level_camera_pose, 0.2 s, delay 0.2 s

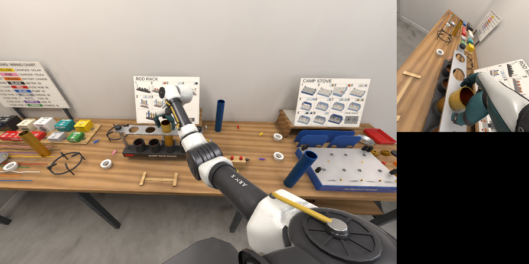R -168 503 601, 1 100 1, -94 1 35, 66, tips 15 6 124, 24 87 126, 6 88 126, -10 41 64, -22 39 58. Base. Head -28 42. Camera 763, 0 67 74, 100 0 0
R458626400501600501406501535066t500500500i500500500m500500500r500500500l500500500 B500500500 E500500

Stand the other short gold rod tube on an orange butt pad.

R458617400501600501407501536066r500500502l501500501
